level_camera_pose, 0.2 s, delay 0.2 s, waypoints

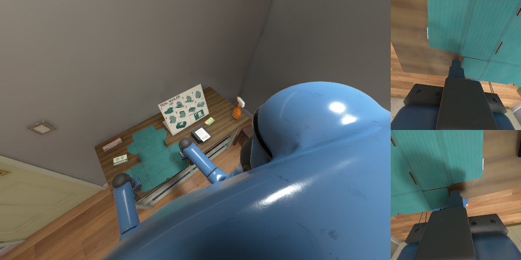R -54 883 336, 1 100 1, 84 -1 55, 0. L -362 884 133, -2 100 -1, 83 2 55, 0. Base. Camera 907, 0 84 54, 100 0 0
R487721334501600501584499555000 L410721283498600499583502555000 B500500500

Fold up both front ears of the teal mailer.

R485724333 L411724285499600499583501555000
